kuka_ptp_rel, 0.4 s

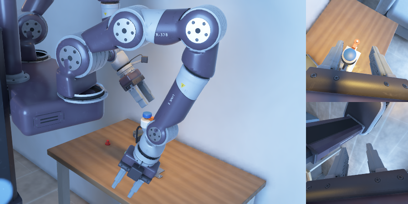R joints 58 59 11 132 13 3 68, 129 -297 211, -22 39 -90, 59 -68 -44, 40. L joints -11 29 40 107 127 39 5, 423 4 306, 34 -58 -74, -86 -51 0, 58. Torso joints 911. Base. Camera -338 -982 803, 58 72 -37, 79 -60 6

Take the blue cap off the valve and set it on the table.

R: PTP_REL {A1 -15.75, A2 -9.27, A3 6.44, A4 -4.39, A5 31.70, A6 14.82, A7 -24.69}
L: PTP_REL {A1 -0.29, A2 -0.36, A3 0.21, A4 0.26, A5 0.53, A6 0.04, A7 -0.32}
